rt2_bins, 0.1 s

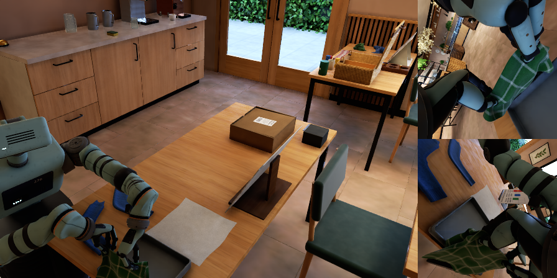R 655 38 151, 24 3 -97, -10 99 1, 0, tips 12 29 104, 18 40 105, 3 40 106. L 760 51 152, 25 3 -97, -20 98 -2, 0, tips 14 -27 104, 18 -39 104, 3 -38 105. Base. Camera 1352 -305 968, -57 65 -50, 74 67 2

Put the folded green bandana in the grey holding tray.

0 128 135 124 126 128 126 255 128 128 128 128 128 128 128 128 128 127 135 124 126 128 126 255 128 128 128 128 128 128 128 128 128 128 128 128
